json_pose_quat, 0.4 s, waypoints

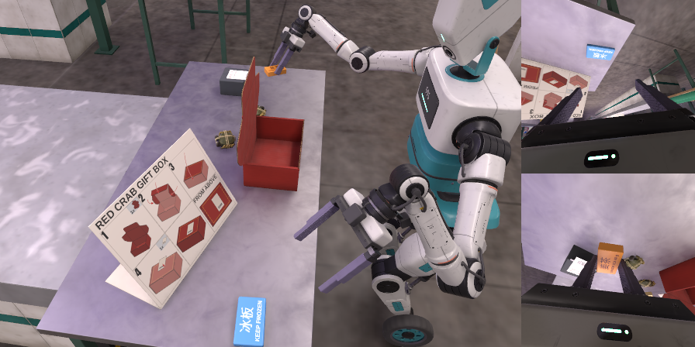R 642 -509 130, 46 24 -86, -46 89 0, 49. L 452 549 256, 65 31 -69, -43 90 -1, 128. Base. Camera 498 1056 981, 10 -72 -69, -99 -13 0
{"right": {"position": [0.642, -0.509, 0.130], "rotation": [0.259, -0.228, 0.936, 0.063], "gripper": 0.049}, "left": {"position": [0.452, 0.549, 0.256], "rotation": [0.385, -0.205, 0.896, 0.085], "gripper": 0.128}, "base": [0.000, 0.000, 0.000]}

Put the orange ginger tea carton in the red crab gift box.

{"right": {"position": [0.625, -0.375, 0.138], "rotation": [0.263, -0.151, 0.952, 0.043], "gripper": 0.039}, "left": {"position": [0.504, 0.549, 0.196], "rotation": [0.337, -0.395, 0.842, 0.146], "gripper": 0.125}}
